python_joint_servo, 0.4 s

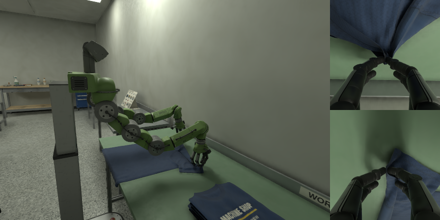R joints 11 44 -2 71 126 141 -65, 639 -300 850, 6 0 -100, -100 0 -6, 0, tips 18 -3 143, 18 13 145, -18 31 146, -18 -24 146. L joints -12 53 6 46 142 106 68, 750 74 890, 31 1 -95, -1 100 0, 0, tips 18 7 147, 18 -8 148, -18 -29 147, -18 29 147. Torso joints 654. Base. Camera -68 -1086 1435, 47 85 -22, 88 -48 3
right.servo_j([0.185, 0.767, -0.036, 1.240, 2.193, 2.465, -1.143])
right.gripper.move(0.000)
right.move_thumb(0.018, -0.003, 0.143)
right.move_index(0.018, 0.013, 0.145)
right.move_middle(-0.018, 0.031, 0.146)
right.move_ring(-0.018, -0.024, 0.146)
left.servo_j([-0.208, 0.932, 0.107, 0.800, 2.482, 1.854, 1.194])
left.gripper.move(0.000)
left.move_thumb(0.018, 0.007, 0.147)
left.move_index(0.018, -0.008, 0.148)
left.move_middle(-0.018, -0.029, 0.147)
left.move_ring(-0.018, 0.029, 0.147)
torso.move(0.654)
base.move(0.000, 0.000, 0.000)

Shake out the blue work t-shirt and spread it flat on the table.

right.move_thumb(0.018, 0.003, 0.140)
right.move_index(0.018, -0.001, 0.139)
right.move_ring(-0.018, -0.024, 0.147)
left.servo_j([-0.205, 0.998, 0.031, 0.714, 2.543, 1.722, 1.257])
left.move_thumb(0.018, -0.030, 0.121)
left.move_index(0.018, 0.043, 0.104)
